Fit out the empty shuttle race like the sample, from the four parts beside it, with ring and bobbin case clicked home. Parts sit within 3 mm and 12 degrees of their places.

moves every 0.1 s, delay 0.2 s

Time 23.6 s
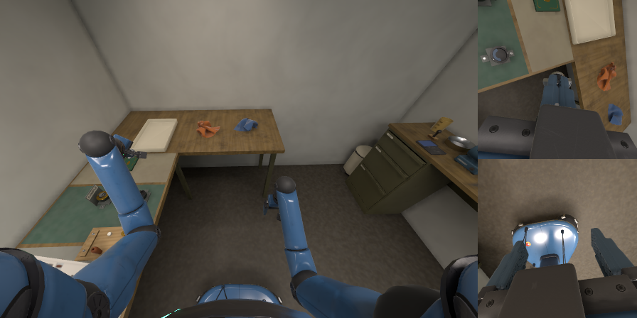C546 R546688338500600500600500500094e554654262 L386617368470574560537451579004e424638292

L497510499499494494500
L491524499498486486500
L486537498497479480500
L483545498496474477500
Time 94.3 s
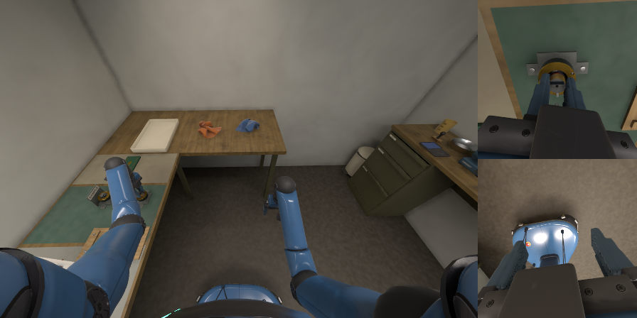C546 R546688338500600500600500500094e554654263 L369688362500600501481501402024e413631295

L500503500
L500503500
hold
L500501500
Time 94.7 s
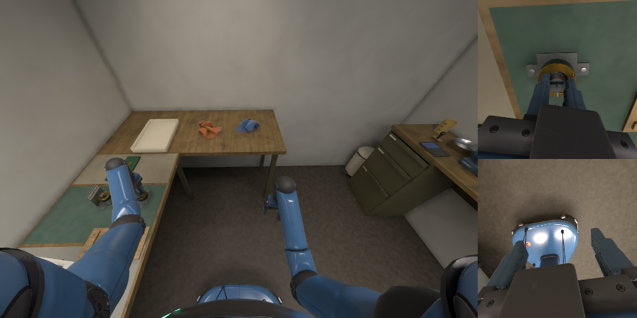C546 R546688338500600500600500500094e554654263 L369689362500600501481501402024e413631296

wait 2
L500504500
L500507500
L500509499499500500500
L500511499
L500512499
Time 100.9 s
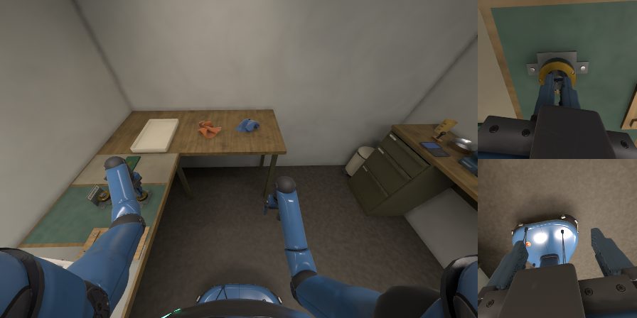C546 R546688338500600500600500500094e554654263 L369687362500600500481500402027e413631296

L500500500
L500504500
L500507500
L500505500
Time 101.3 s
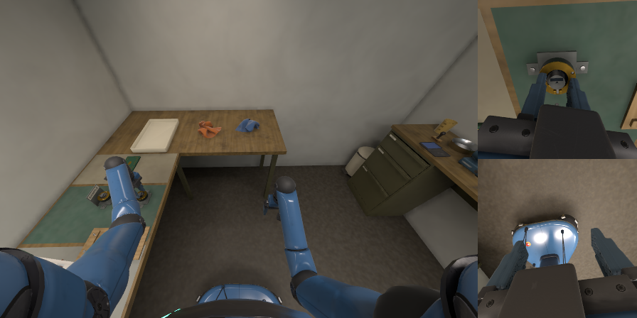C546 R546688338500600500600500500094e554654262 L369688362500600500481500402033e413631296

L500502500
hold
L500500499500500500468
hold
L500500500
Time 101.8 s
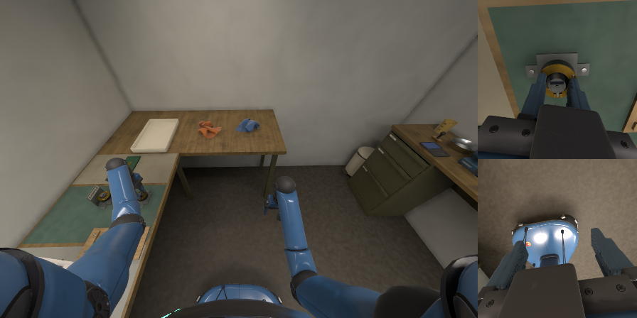C546 R546688338500600500600500500094e554654263 L369689362500600500481500402033e413631296

hold
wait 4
L501501499
hold
hold
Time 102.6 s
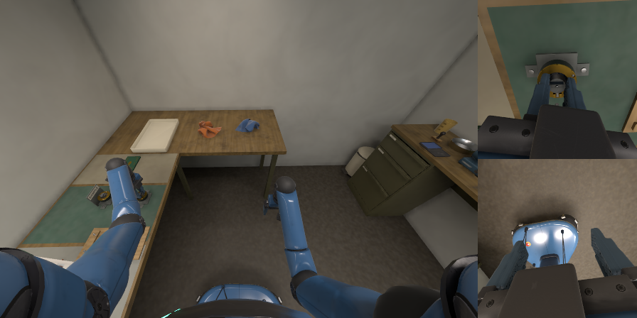C546 R546688338500600500600500500094e554654263 L369689362500600500481500402024e413631296

hold
L500499500
L500498500
hold
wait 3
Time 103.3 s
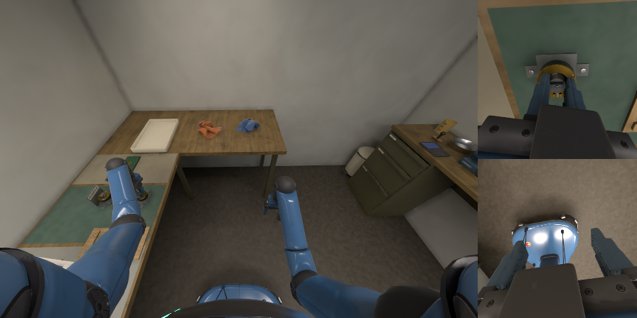C546 R546688338500600500600500500094e554654263 L369689362500600500481500402024e413631296

L500499500500500500510
hold
hold
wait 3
L500498499
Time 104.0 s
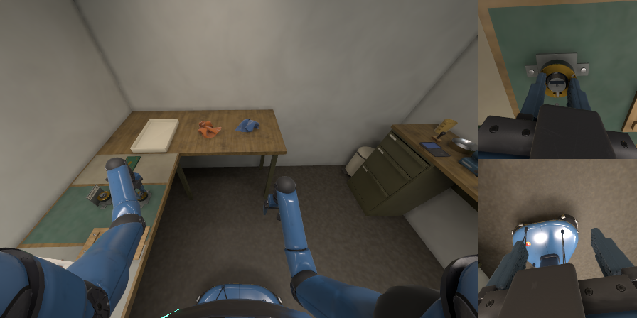C546 R546688338500600500600500500094e554654263 L369689362500600500481500402034e413631296

L500488499
L500477500500500500527
L500465500
L501458500
L500464500
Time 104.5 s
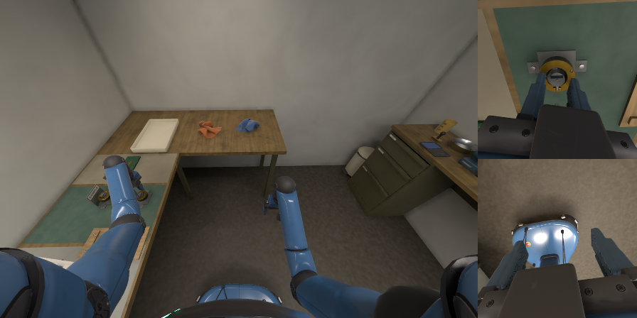C546 R546688338500600500600500500094e554654263 L369682362500600500481500402034e413630296

L500475499
L500487499
hold
hold
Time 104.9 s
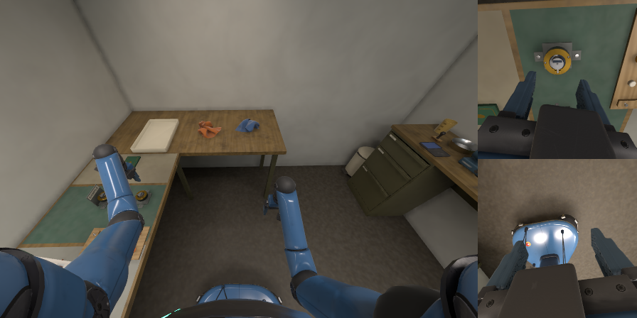C546 R546688338500600500600500500094e554654263 L369668362500600500481500402061e412628298

hold
hold
hold
hold
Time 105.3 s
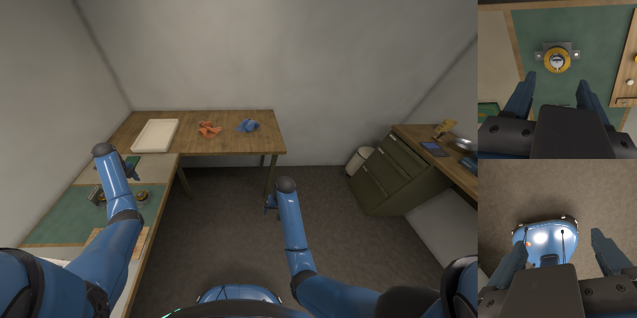C546 R546688338500600500600500500094e554654263 L369668362500600500481500402061e412628298

hold
hold
hold
hold
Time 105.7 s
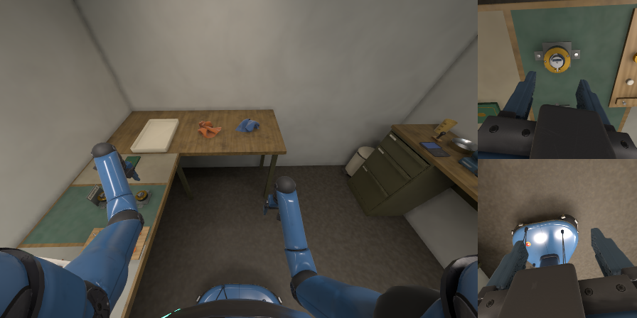C546 R546688338500600500600500500094e554654263 L369668362500600500481500402061e412628298

done
